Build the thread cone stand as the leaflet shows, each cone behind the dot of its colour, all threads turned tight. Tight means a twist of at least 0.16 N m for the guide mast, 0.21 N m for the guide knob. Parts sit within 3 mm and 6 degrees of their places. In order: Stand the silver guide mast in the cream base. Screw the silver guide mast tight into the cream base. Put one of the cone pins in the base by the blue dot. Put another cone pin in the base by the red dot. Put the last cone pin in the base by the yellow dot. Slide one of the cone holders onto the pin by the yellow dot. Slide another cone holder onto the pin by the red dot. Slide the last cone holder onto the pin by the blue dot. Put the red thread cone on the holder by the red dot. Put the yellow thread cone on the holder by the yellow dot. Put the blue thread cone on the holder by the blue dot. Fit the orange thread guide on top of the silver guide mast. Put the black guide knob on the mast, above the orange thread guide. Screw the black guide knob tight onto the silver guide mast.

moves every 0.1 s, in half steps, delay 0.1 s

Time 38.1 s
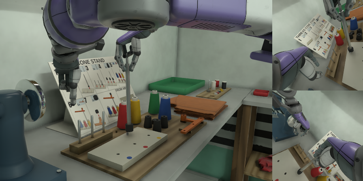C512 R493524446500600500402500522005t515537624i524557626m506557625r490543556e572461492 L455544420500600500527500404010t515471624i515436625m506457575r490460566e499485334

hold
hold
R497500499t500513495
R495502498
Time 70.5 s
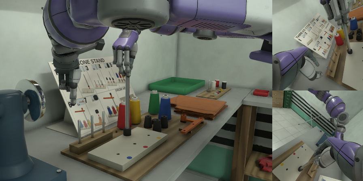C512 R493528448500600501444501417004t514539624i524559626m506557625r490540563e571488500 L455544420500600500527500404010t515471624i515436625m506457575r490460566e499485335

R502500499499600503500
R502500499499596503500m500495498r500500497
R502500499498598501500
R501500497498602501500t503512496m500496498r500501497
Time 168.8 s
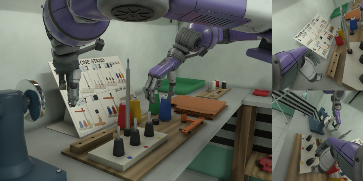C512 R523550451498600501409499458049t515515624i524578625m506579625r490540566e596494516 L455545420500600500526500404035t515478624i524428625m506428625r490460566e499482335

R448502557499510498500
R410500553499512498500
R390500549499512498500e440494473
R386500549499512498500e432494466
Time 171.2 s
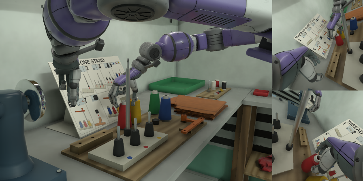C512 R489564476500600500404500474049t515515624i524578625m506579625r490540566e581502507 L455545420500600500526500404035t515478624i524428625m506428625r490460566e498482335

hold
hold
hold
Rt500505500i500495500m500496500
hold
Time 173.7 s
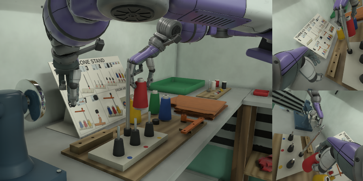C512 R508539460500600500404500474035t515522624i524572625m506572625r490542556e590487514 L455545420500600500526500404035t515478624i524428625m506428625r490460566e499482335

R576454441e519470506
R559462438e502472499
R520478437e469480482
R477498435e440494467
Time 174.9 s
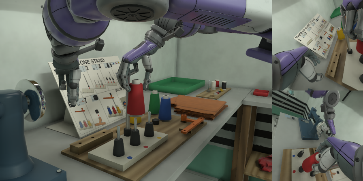C512 R500537429501600500404501474035t515522624i524572625m506572625r490543556e568485497 L455545420500600500526500404035t515478624i524428625m506428625r490460566e498482335

hold
hold
hold
hold
R500506500
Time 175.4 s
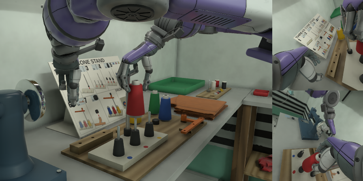C512 R500537429500600500404500474035t515522624i524572625m506572625r490543556e568485497 L455545420500600500526500404035t515478624i524428625m506428625r490460566e499482335

R501514502501500502500
R501534502
R501550502501500502500
R502568499
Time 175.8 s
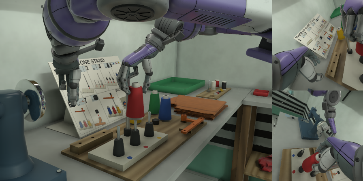C512 R500542430499600500404499474035t515522624i524572625m506572625r490543556e568488497 L455545420500600500526500404035t515478624i524428625m506428625r490460566e499482335

R500570500
R500564500e498534496
R500552500e498526496
R500538500
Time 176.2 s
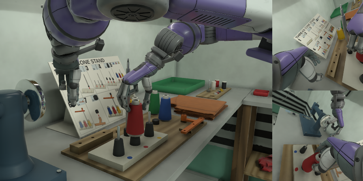C512 R500555429499600500404499473035t515522624i524572625m506572625r490543556e568496496 L455545420500600500526500404035t515478624i524428625m506428625r490460566e499482335

R500526500t500510499
R500514500
R500510500
R500504500
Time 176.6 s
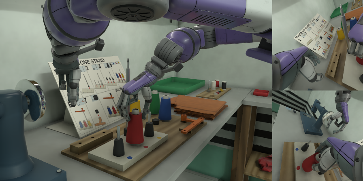C512 R500560429499600500404499473035t515521624i524572625m506572625r490543556e568499496 L455545420500600500526500404035t515478624i524428625m506428625r490460566e499482335

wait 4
R500500500
hold
R500498500
hold
hold
R500502500
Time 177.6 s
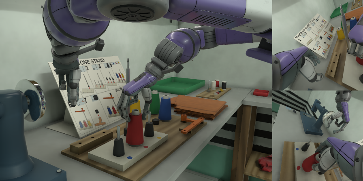C512 R500560429499600500404499473035t514522625i524572625m506572625r490543556e568499496 L455545420500600500526500404035t515478624i524428625m506428625r490460566e499482335

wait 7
R500502500t501505499i500497499m500498499
Rt501500500i500499500m500499500
Rt500499500i500501500m500501500
Rt500498500i500502500m500502500
Rt500498500i500502500m500503500
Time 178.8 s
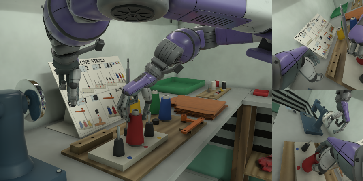C512 R500561429499600500404499474039t515519625i524574625m506574625r490543556e568499496 L455545420500600500526500404035t515478624i524428625m506428625r490460566e499482335

Rt500497500i500503500m500503500
Rt500495500i500504500m500504500r500499504
Rr500499505
R500500500m500502500r500499505
Rm500501500r500499505
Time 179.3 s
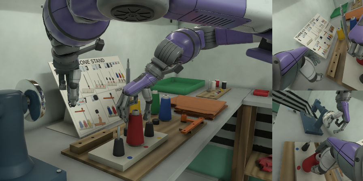C512 R500561429499600500404499474048t514515625i524578625m506578625r490541561e568499496 L455545420500600500526500404035t515478624i524428625m506428625r490460566e499482335

R500494500r500499505
R500482500t501500500
R507462505
R519446515500502500500
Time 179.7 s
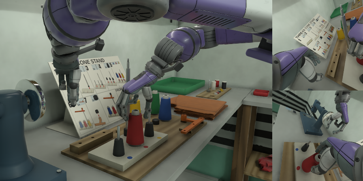C512 R500557430499600500404499473049t515514625i524578625m506578625r490540566e568497497 L455545420500600500526500404035t515478624i524428625m506428625r490460566e499482335

R536440533500504500500e533456535
R558446550500506500500e553458550
R568454567499506498500e574466560
R569460578499506498500e584474559
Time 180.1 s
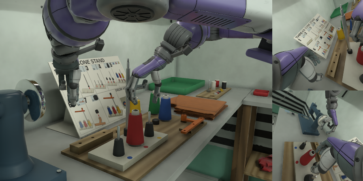C512 R511546439499600500403499477049t515514625i524578625m506578625r490540566e579489506 L455545420500600500526500404035t515478624i524428625m506428625r490460566e499482335

R540476583499508498500e577484549
R506494595499508498500e564494536
R473512600501508497500e545504525
R453520605501508497500e529508515
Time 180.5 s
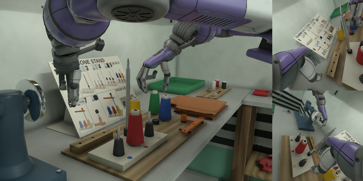C512 R514543457499600500402499482049t515514625i524578625m506578625r490540566e592488514 L455545420500600500526500404035t515478624i524428625m506428625r490460566e499482335

R446526609499508498500e514512506
R445524607500508500500
R449532605500508500500
R458538592501506502500
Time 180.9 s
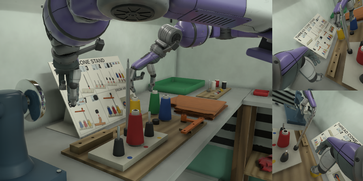C512 R503549479500600499401500488049t515514625i524578625m506578625r490540566e594491515 L455545420500600500526500404035t515478624i524428625m506428625r490460566e499482335

R471540574503506501500
R488536548
R497524526500502500500
R500512509500502500500
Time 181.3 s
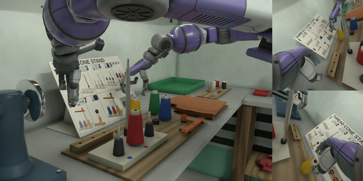C512 R499556490500600500400500490049t515514625i524578625m506578625r490540566e594495515 L455545420500600500526500404035t515478624i524428625m506428625r490460566e499482335

hold
hold
hold
hold
hold
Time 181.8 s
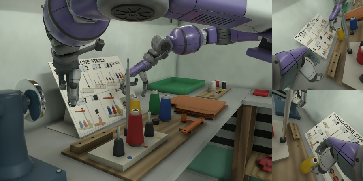C512 R499556490500600500400500491049t515514625i524578625m506578625r490540566e593495515 L455545420500600500526500404035t515478624i524428625m506428625r490460566e499482335

hold
R500504500
R498508501
R498520501
R500530500e495508498
R502538499
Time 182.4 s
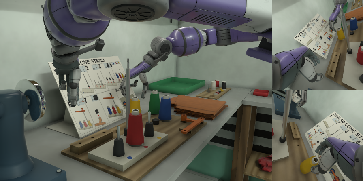C512 R499560491500600500400500491049t515514625i524578625m506578625r490540566e593497515 L455545420500600500526500404035t515478624i524428625m506428625r490460566e499482335

R500532500
R500524500
R500514500
hold
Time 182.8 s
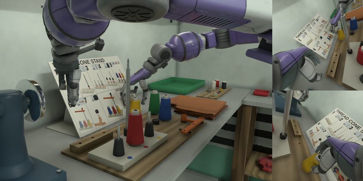C512 R499565491500600500400500491049t515514625i524578625m506578625r490540566e592499514 L455545420500600500526500404035t515478624i524428625m506428625r490460566e499482335

hold
hold
Rt500505500i500495500m500495500
hold
Rt500505500i500495500m500495500
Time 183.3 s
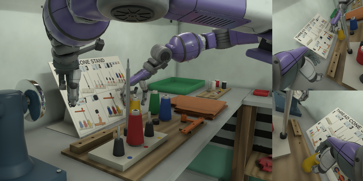C512 R499565491500600500400500491042t515518625i524574625m506575625r490540566e592499514 L455545420500600500526500404035t515478624i524428625m506428625r490460566e499482335

Rt500505500i500495500m500495500
Ri500495500m500495500
Rt500501500i499500500m501500500
Rt500506499i499499500m500499500r500500499
Rt500510498i499497499m500497499r500500497
R500498500t501511498i500495499m500496499
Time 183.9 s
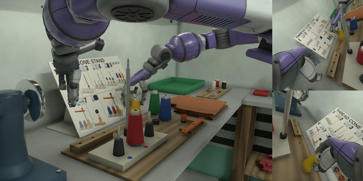C512 R499565491500600500400500491036t515521625i524572626m506572626r490541564e592499514 L455545420500600500526500404035t515478624i524428625m506428625r490460566e499482335

R500494500t501511498i500493499m500494498r500500497
R501484493500504500500r500500497
R506466479500510500500i499494499
R511448459500520500500r500500497
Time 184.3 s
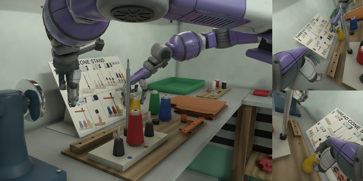C512 R499562489500600500400500494035t515521624i524571626m506572625r490541561e593498515 L455545420500600500526500404035t515478624i524428625m506428625r490460566e499482335

R517434438500530500500
R521428425500536500500r500501497
R521422421501538502500e471458485
R521424421500540500500e461454479
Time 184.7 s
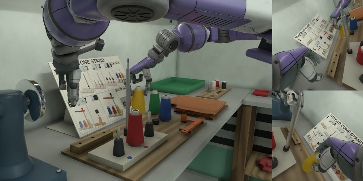C512 R503548475500600500401500517035t515521624i524571626m506571625r490541557e590491514 L455545420500600500526500404035t515478624i524428625m506428625r490460566e499482335

R521424416500542500500r500501499e450454471
R524442417499540498500e440462460
R526458412499538498500e434470452
R525478414500534500500e434480447
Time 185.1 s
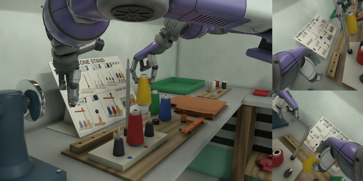C512 R508536458500600500410500544035t515521624i524571626m506571625r490542556e579483506 L455545420500600500526500404035t515478624i524428625m506428625r490460566e498482335

R520498428500528500500e442492450
R513510449500520500500
R508514471499510498500
R504508489
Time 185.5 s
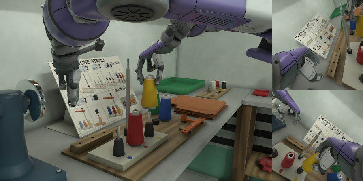C512 R511536447500600500418499557035t515521624i524571626m506571625r490542556e570483498 L455545420500600500526500404035t515478624i524428625m506428625r490460566e498482335

hold
hold
hold
hold
hold
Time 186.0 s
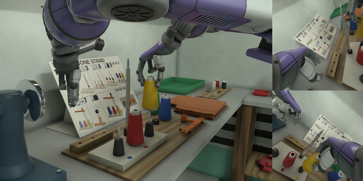C512 R512537447500600500418500557035t515521624i524571626m506571625r490542556e570483498 L455545420500600500526500404035t515478624i524428625m506428625r490460566e499482335

R498506501
R498514501498500501500
R500532500
R500550500
R500566500
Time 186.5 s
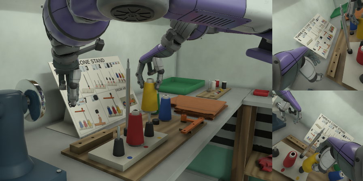C512 R511541447500600499418500557035t515521624i524571626m506571625r490542556e570487499 L455545420500600500526500404035t515478624i524428625m506428625r490460566e499482335

R500572500e496536497
R500566500e496530495
R500554500
R500542500
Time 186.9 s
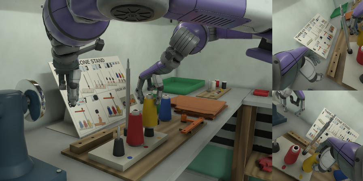C512 R511555447500600499418500557035t515521624i524571626m506571625r490542556e569494498 L455545420500600500526500404035t515478624i524428625m506428625r490460566e499482335

R500526500
R500514500
R500508500
R500504500
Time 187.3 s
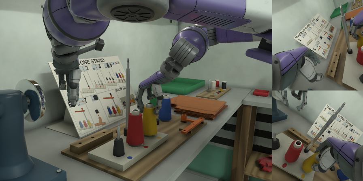C512 R511560447500600499418500557035t515521624i524571626m506571625r490542556e569497498 L455545420500600500526500404035t515478624i524428625m506428625r490460566e499482335

hold
hold
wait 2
Rt501505499i500497499m500497499 L500500500500506500500
Rt500501500i500500501m500499500 L500500500500516500500
